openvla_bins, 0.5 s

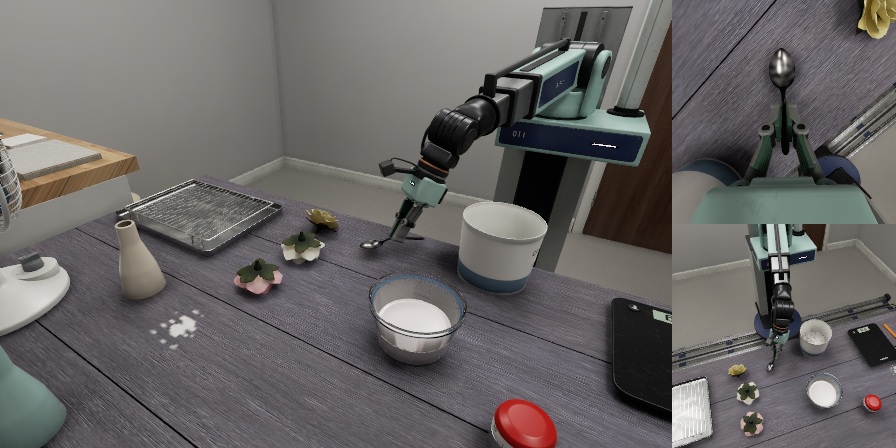R 130 20 790, -40 85 34, -27 -46 84, 6. Camera 442, -1 -87 -49

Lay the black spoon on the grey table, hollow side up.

128 135 132 128 128 128 0
